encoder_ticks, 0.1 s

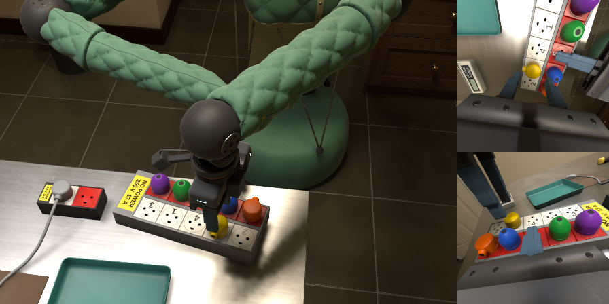R joints 87 51 -94 114 -166 84 93, 884 -290 53, 87 -35 -33, -38 -93 -1, 0. L joints 102 -14 -102 34 108 -91 115, 951 -266 101, 0 2 -100, -93 37 0, 50. Torso joints 448. Camera 1450 -251 836, -65 1 -76, 4 100 -2
3033,2630,983,3345,160,3000,3111,0,3204,1888,887,2434,3273,1008,3359,50,448

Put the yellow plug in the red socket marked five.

3027,2629,981,3338,184,2994,3106,0,3199,1882,892,2417,3274,1012,3350,50,447
